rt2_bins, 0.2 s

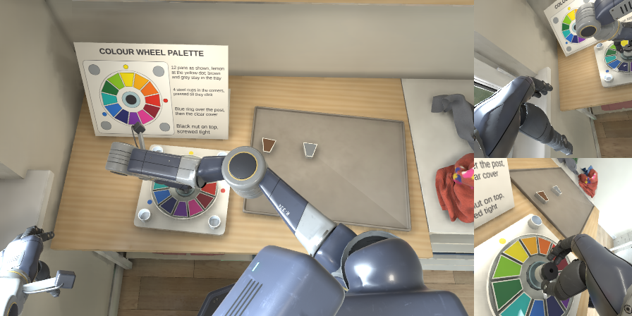R 492 56 829, 0 0 -100, -23 -97 0, 38, tips 14 20 125, 24 73 126, 6 73 125, -10 41 59, -22 40 54. L 316 354 1052, 0 0 -100, -100 0 0, 96, tips 15 12 123, 21 -106 124, 4 -106 125, -13 -107 122, -28 -104 102. Base. Camera 70 40 1847, 39 -13 -91, -33 -95 0

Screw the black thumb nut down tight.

0 128 129 128 129 128 156 155 129 129 128 128 128 128 128 128 128 128 128 131 127 129 130 128 128 128 128 128 128 0 128 128 128 128 128 128 128 128 128 128 128 128 128 128 128 128 128 128
